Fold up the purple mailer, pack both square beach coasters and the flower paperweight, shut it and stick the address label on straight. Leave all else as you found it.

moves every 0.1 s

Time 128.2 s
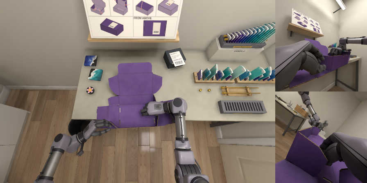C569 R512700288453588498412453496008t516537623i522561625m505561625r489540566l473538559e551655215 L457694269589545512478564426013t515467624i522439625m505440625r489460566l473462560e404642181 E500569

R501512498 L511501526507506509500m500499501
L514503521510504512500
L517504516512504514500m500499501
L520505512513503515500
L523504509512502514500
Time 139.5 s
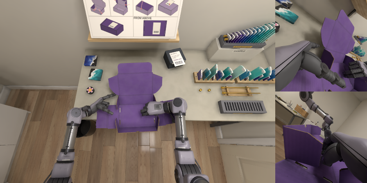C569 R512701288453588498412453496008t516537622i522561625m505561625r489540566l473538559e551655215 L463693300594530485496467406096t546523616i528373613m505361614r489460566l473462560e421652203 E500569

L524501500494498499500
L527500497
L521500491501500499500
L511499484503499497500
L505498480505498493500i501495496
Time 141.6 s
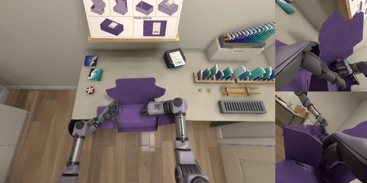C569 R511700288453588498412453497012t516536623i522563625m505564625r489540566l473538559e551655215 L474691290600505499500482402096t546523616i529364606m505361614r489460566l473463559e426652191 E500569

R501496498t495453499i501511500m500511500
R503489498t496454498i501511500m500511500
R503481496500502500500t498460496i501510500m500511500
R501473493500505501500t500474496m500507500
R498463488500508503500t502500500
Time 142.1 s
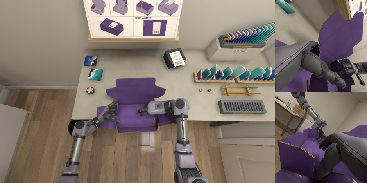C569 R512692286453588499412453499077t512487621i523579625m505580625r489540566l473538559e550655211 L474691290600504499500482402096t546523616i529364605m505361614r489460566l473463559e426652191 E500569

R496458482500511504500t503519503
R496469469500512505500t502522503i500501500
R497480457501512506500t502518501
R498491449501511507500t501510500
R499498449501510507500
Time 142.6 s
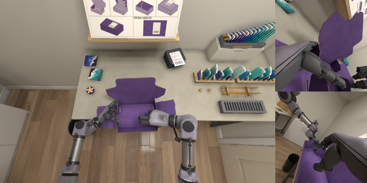C569 R510678270447584511418446516054t515511624i524580625m505580625r489540566l473538559e550653184 L474691290600504499500482402096t546523616i529364605m505361614r489460566l473463559e426652191 E500569

R500510458501508505500
R500520471500504503500
R500522490
R500519505500500501500
R500511516
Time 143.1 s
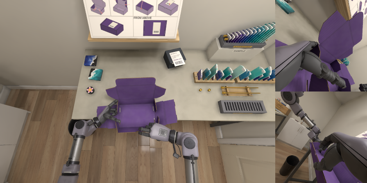C569 R510685259443581516422441522053t515513624i524580625m505580625r489540566l473538559e552648170 L474691290600504499499482402096t546523616i529364605m505361614r489460566l473463559e426652191 E500569

R499504519
R499500519
R499500515
R499500511t499501500
R500500507
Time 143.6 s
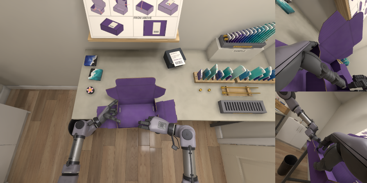C569 R509686268443581515422441522053t516513624i524580625m505580625r489540566l473538559e552651178 L474691290600504499500482402096t546523616i529364605m505361614r489460566l473463559e426652191 E500569

Rt499501501
R500501501
Rt498501500
Rt498501500
Lt495500501i500504503m500505502
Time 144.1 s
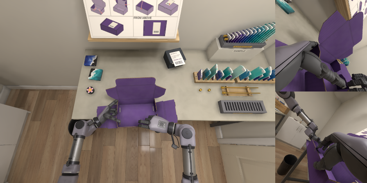C569 R509686268443581515422441522052t516513625i524580625m505580625r489540566l473538559e552651179 L474691290600504499500482402096t546523616i529364605m505361614r489460566l473463559e426652191 E500569

Lt484499503i499511509m500505503
Rt498500500 Lt484499503
Lt484499503
Rt497500499 Lt484498501
Lt487499501
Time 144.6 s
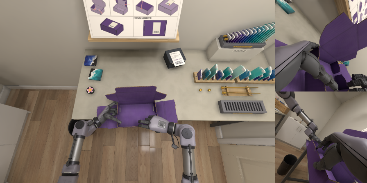C569 R509686268443581516422441522052t516513625i524580625m505580625r489540566l473538559e552651179 L474691290600504499500482402096t524521619i528373613m505366617r489460566l473463559e426652191 E500569

hold
R500500500 Lt491499500
hold
hold
Lt494501499
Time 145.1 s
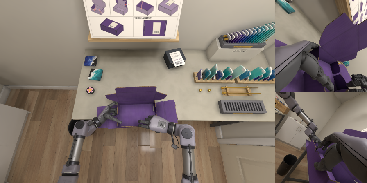C569 R509686268443581516422441522052t514513624i524580625m505580625r489540566l473538559e552651179 L474691290600504499500481402096t517519620i528374614m505366617r489460566l473463559e426652191 E500569

Lt494503498i500496497m500495497
Rt500501501 Lt494504498i501493495
Lt494503498i501493494
Lt494501499i501494495
Lt494501499i500499499
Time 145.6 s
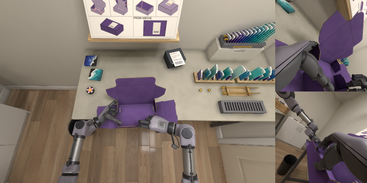C569 R509686268443581516422441522051t514514625i524580625m505580625r489540566l473538559e552651179 L474691290600504499500480402096t516522619i529365606m505361614r489460566l473463559e426652191 E500569

Li499505504
hold
Rt500500499
Lt495498500
hold
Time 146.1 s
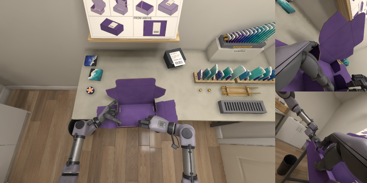C569 R509686268443581516422441522051t515514624i524580625m505580625r489540566l473538559e552651179 L474691290600504499500480402096t516521620i529369609m505361614r489460566l473463559e426652191 E500569

Rt500499500 Lt495497501
hold
hold
R502499496t501497500i500503500m500503500 Lt495502499
R506498493t501494500i501506500m500506500
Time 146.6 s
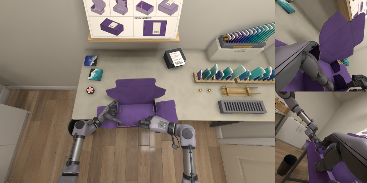C569 R510686268443581516422441522055t515512624i524582625m505582625r489540566l473538559e552651179 L474691290600504499500481402096t516518621i529369609m505361614r489460566l473463559e426652191 E500569

R517496491500499499500t500491500i501509500m500509500
R530494493t500489500i501511500m500511500
R544492498500499498500t500489500i501511500m500511500
R553492502499498498500t500489500i501509500m500511500
R556492506499497498500t500489499i501509500m500511500
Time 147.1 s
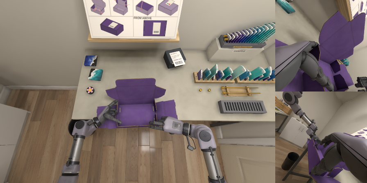C569 R530682266445583513420444520087t515495624i525598625m505598625r489540566l473538559e580647178 L474691290600504499500481402096t516519620i529369609m505361614r489460566l473463559e426652191 E500569

R556493509500497497500t500491499i501507500m500510500
R554494512500496496500t500494499
R554496516499495495500i500503499
R553499519499494495500
R552504520499493494500
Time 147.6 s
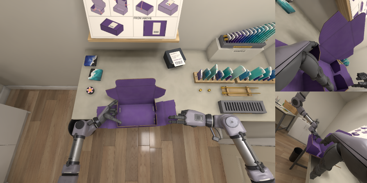C569 R558680274451587508414450513096t515488623i526602625m505606625r489540566l473538559e613631192 L474691290600504499500481402096t516519620i529369610m505361614r489460566l473463559e426652191 E500569

R549511520499493493500
R545519520499492492500
R540526520499492492500
R534530520499492492500
R522525515499494494500
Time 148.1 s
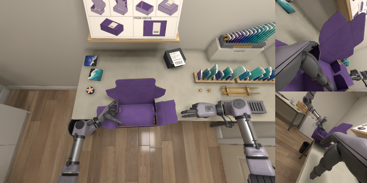C569 R580692285461592501408461502096t515488623i526602626m505606625r489540566l473538559e611634209 L474691290600504499500481402096t516519620i529369610m505361614r489460566l473463559e426652191 E500569

R513518510499496495500
R506510504499498497500
R502504500
hold
hold
hold
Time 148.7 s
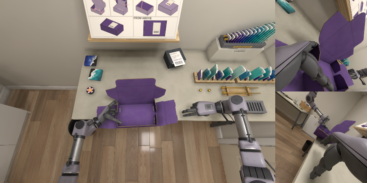C569 R582695286464593499407464499096t515488623i526602626m505606625r489540566l473538559e607637215 L474691290600504499500481402096t516519620i529369610m505361614r489460566l473463559e426652191 E500569

R493500498t500501501i500501500m500498500
R486500497t500505501i500497500m500495500
R480501497t500508502i499494500m500491500
R477501498t500511501i499491500m500490500
R475501498500500502500t500511501i499490500m500489500
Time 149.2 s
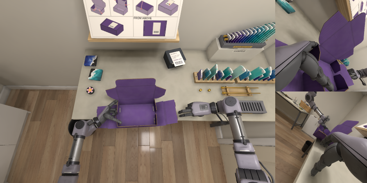C569 R574695286464593499407464499084t515496625i525594626m505596625r489540566l473538559e604639213 L474691290600504499500481402096t516519620i529369610m505361614r489460566l473463559e426652191 E500569

R475501498500500504500t500509500i499490500m500489500
R475500498500500506500i499490500m500489500
R476498498500500507500t500502498i499491499m500489500
R476496498500500507500t500504499i500497499m500495500
R475493498500500508500t500508500i500497500m500496500
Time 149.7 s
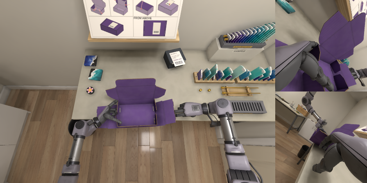C569 R560694285454589500411454499060t515506624i524581625m505582625r489540566l473538559e598644211 L474691290600504499500481402096t516519620i529369610m505361614r489460566l473463559e426652191 E500569

R475491498500500509500t500505500i500499500
R477489498500500509500t500505500
R476488498500500510500i500498500m500498500
R477488498500500509500t500509499i500495500m500495499r500500498l500500499
R477488499500500509500t500502500i500501500m500501500r500500499l500500501
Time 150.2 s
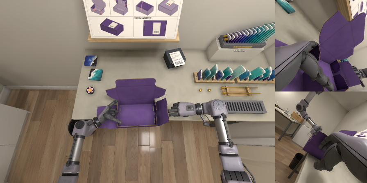C569 R547688285440580500420440499047t515515624i523577625m505577625r489540565l473538559e593646210 L474691290600504499500481402096t516519620i529369610m505361614r489460566l473463559e426652191 E500569

R477488499500500508500i500502500r500500501
R477491499500500506500r500500501l500500501
R476493498499500505500m500503500
R477495498t500499500m500503500
R477497498500500502500
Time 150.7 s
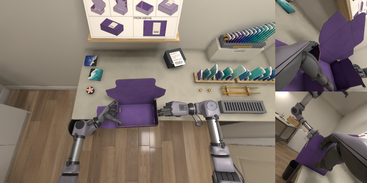C569 R535683284433575499425433500051t515514624i523580625m505581625r489540566l473538560e586649209 L474691290600504499500481402096t516519620i529369610m505361614r489460566l473463559e426652191 E500569

R478501498
R478504498500500500500
R479506498500500498500m500501500
R481508498500500496500i500504500
R487510498500500494500i500504501m500499500
